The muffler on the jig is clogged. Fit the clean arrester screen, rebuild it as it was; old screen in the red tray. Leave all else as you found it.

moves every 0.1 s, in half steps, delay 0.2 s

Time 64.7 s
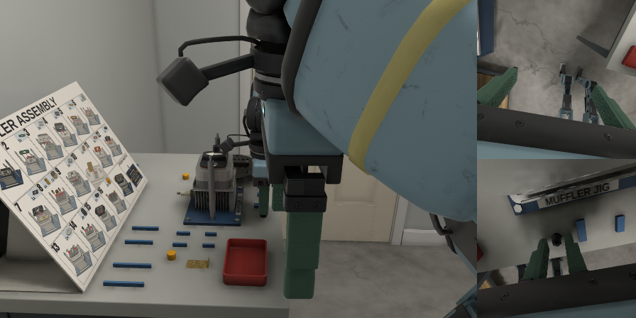C524 R515616444500600500506500600024e544557516 L510552322499600500501500600110e549533263

R484410511500548500500e500456504
R471414521498552500500e504456506
R455424534498554500500
R444436543500554498500
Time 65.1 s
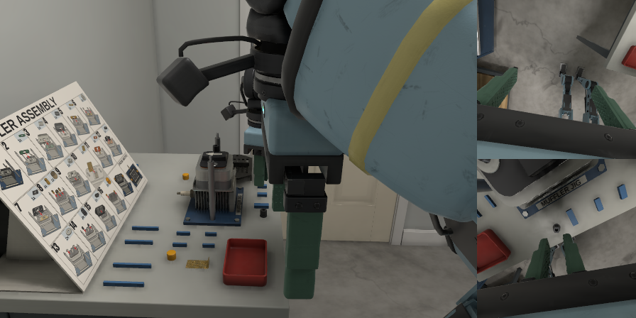C524 R513598446499600500537500593021e544550517 L511552322499600500501500600110e549533263

R436444549500552498500
R430458551500552500500
R430470553500552500500
R442490545500544500500
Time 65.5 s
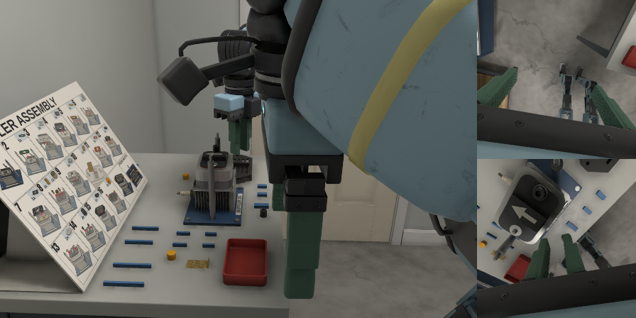C524 R500585455500600500570500571021e545544517 L510552322499600500501500600110e548533263

R455506534502534502500
R475516517502520502500
R492514504
R500510500
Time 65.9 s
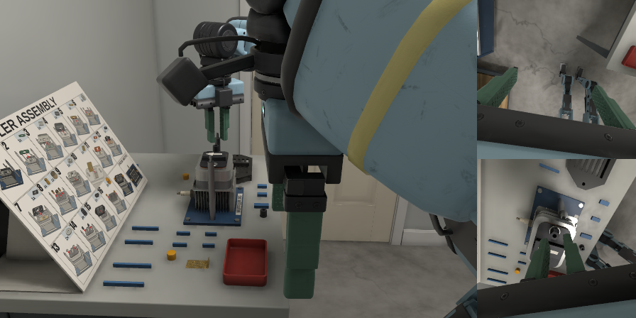C524 R488583464500600500588500547021e544543516 L510552322499600500501500600110e548533263

R502504500500500500500
hold
R500500500
hold
R500510500e502494502
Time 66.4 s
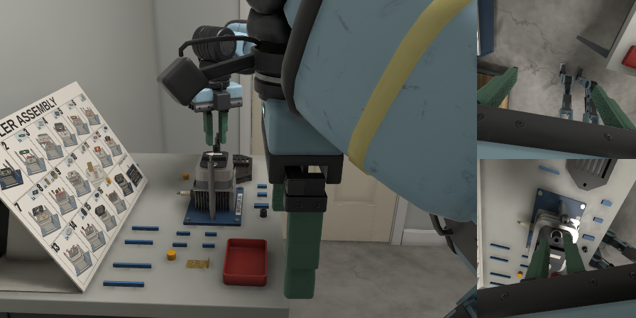C524 R488585464500600500589500546021e544544516 L511552322499600500501500600110e548533263

R500516500500500500479e502502502
R500512502e502504502
hold
hold
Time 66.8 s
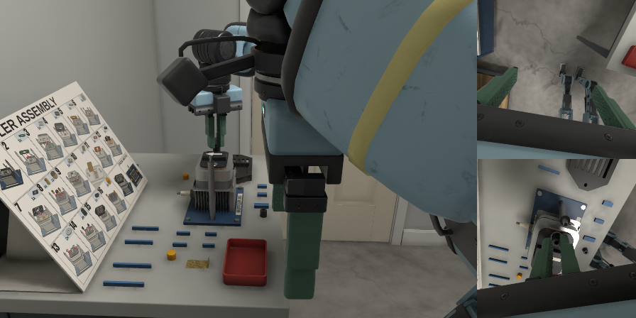C524 R488587464500600500589500546012e544544516 L511552322499600500501500600110e548533263

R500504500500492500500
R500504500500450500500
R500504500502406500500
R500504502502384500500e500502500
